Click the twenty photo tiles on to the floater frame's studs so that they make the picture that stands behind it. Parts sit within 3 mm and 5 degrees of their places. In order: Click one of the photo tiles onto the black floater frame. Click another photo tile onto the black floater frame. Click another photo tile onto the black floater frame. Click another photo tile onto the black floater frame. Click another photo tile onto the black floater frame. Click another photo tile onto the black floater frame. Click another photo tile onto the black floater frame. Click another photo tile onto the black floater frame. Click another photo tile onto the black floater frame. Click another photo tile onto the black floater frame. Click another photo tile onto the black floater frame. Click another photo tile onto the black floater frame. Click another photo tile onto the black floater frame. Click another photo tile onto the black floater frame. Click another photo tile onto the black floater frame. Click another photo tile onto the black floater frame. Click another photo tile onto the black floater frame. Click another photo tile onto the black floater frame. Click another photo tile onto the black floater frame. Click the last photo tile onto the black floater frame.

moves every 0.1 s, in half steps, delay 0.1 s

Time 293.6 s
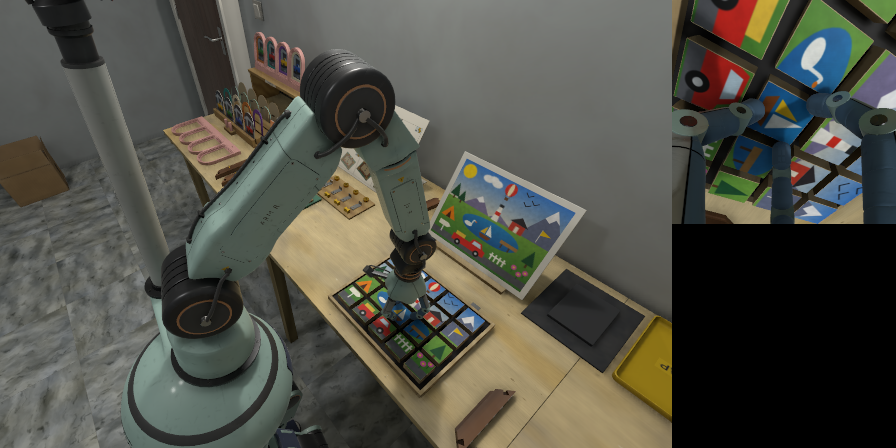C543 R534692375500600500580500560043t500473646i528514647m472513647e502549364

Rt500504498i489496496m511496496
Rt500497500i496500498m504501498
Rt500489501i505505500m495505500
Rt500486501i508507500m492507500
Ri509508500m491508500
Ri505504500m495504500
hold
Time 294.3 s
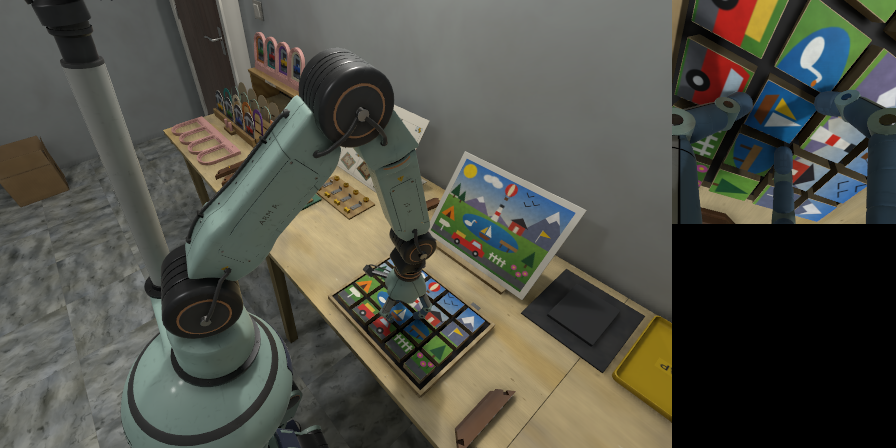C543 R534691375500600500580500560062t500461646i534519646m466519647e501549364

R500500500
R500498500
R500496500
R500488500
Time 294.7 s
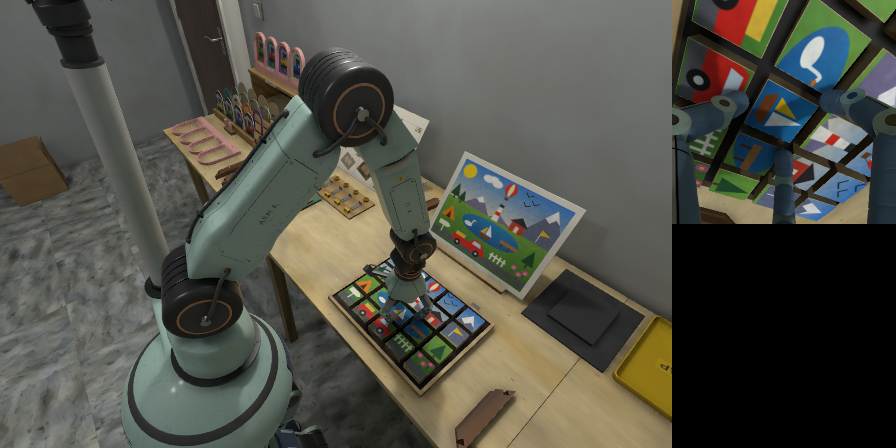C543 R534691375500600500580500560066t500459646i536521646m464521646e501549364

R500476500
R497456499
R496434497
R495412498
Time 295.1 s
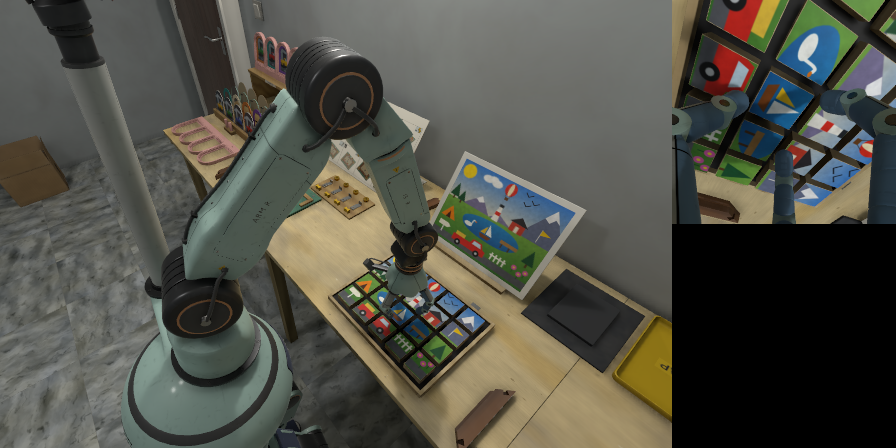C543 R534684375500600500580500560066t500459646i536521646m464521646e497545362

R495394498
R492390498
R488402495
R482430491
